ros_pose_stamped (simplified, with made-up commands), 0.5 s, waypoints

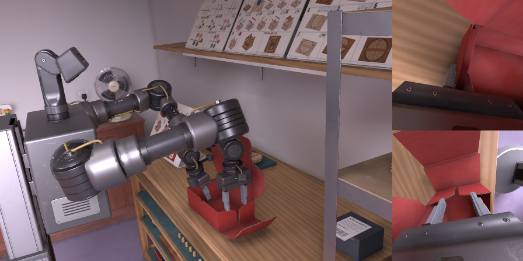R 545 -117 87, 1 0 -100, -100 -9 -1, 59. L 533 107 19, 30 3 -95, 9 -100 0, 10. Base. Camera 37 -1128 720, 34 89 -30, 92 -38 -9
right_pose: {position: {x: 0.5453, y: -0.1172, z: 0.0871}, orientation: {x: -0.737, y: 0.676, z: -0.003, w: 0.005}}
right_gripper: {position: 0.0585}
left_pose: {position: {x: 0.5326, y: 0.1073, z: 0.0186}, orientation: {x: -0.987, y: -0.047, z: -0.151, w: 0.006}}
left_gripper: {position: 0.0097}
base: {forward: 0.0000, left: 0.0000, turn_left: 0.000}

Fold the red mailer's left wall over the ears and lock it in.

right_pose: {position: {x: 0.5480, y: -0.1237, z: 0.0971}, orientation: {x: -0.738, y: 0.675, z: -0.001, w: 0.003}}
right_gripper: {position: 0.0502}
left_pose: {position: {x: 0.5352, y: 0.1083, z: 0.0066}, orientation: {x: -0.985, y: -0.047, z: -0.165, w: 0.007}}
left_gripper: {position: 0.0090}
